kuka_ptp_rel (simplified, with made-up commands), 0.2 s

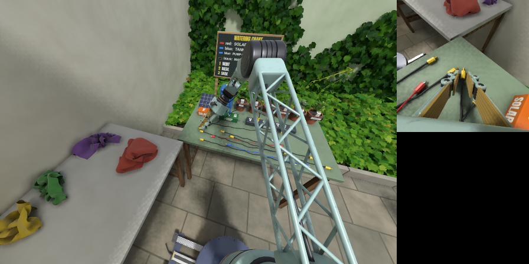R joints -18 65 73 39 65 43, 808 448 29, -40 47 -79, 76 64 0, 26. Torso joints 152. Base. Camera 56 235 782, 65 22 -73, 31 -95 0

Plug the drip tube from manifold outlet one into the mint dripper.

PTP_REL {A1 0.01, A2 0.03, A3 -0.05, A4 0.00, A5 0.07, A6 0.01}
GRIP(0.0)
